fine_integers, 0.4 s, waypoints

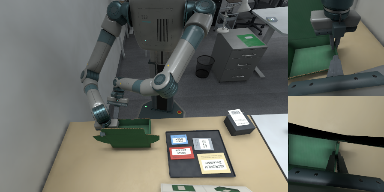R 598 -182 49, 1 0 -100, 25 -97 0, 9. L 517 -191 88, 66 -3 -75, 14 -98 16, 0. Base. Camera 924 197 883, -62 -25 -74, -28 96 -9
59772,-18208,4896,31148,3892,97,931,51656,-19127,8826,28345,2812,10542,0,0,0,0

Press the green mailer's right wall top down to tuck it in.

59763,-18253,4312,31184,3897,-13,818,51548,-18755,7156,28733,2736,10142,0,-2,12,1
